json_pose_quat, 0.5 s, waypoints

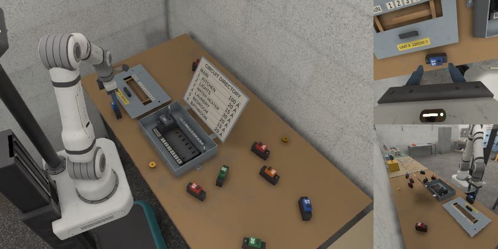R 226 369 963, 0 0 -100, 8 -100 0, 64. Base. Camera 185 -679 2019, 22 57 -79, 93 -38 -2
{"arm": {"position": [0.226, 0.369, 0.963], "rotation": [0.001, -0.999, -0.042, -0.001], "gripper": 0.064}, "base": [0.000, 0.000, 0.000]}

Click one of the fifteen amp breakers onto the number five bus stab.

{"arm": {"position": [0.223, 0.368, 0.930], "rotation": [0.002, -0.999, -0.043, -0.001]}}
